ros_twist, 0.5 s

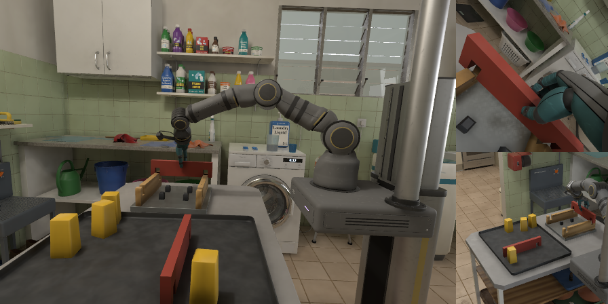R 598 -196 116, 0 1 -100, 3 -100 -1, 13, tips 12 34 104, 20 60 105, 3 59 104. Base. Camera 397 785 325, 1 -99 -15, -100 -2 4

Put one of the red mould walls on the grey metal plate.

twist: {linear: {x: 0.000, y: 0.000, z: -0.038}, angular: {x: 0.00, y: 0.00, z: 0.00}}
gripper: {position: 0.000}
thumb: {thumb_x: 0.000, thumb_y: 0.000, thumb_z: 0.000}
index: {index_x: 0.000, index_y: 0.000, index_z: 0.000}
middle: {middle_x: 0.000, middle_y: 0.000, middle_z: 0.000}
cmd_vel: {linear: {x: 0.000, y: 0.000}, angular: {z: 0.000}}
